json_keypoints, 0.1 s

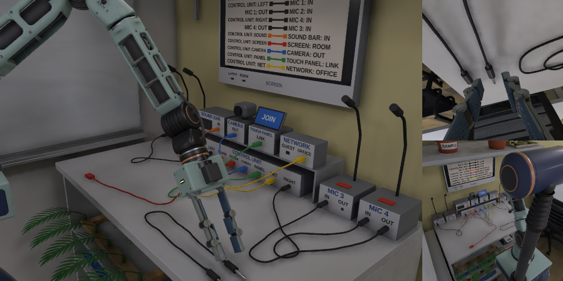R 423 -398 868, -2 -58 -81, 100 -3 0, 36. Base. Camera -6 -883 1309, 59 74 -32, 78 -62 0
{"arm": {"points": [424.8, -328.1, 965.9, 394.6, -397.2, 868.4, 450.5, -398.8, 868.3]}, "base": [0.0, 0.0, 0.000]}

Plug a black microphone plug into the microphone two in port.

{"arm": {"points": [423.6, -331.4, 946.4, 393.8, -400.6, 848.9, 449.7, -402.1, 848.9]}}
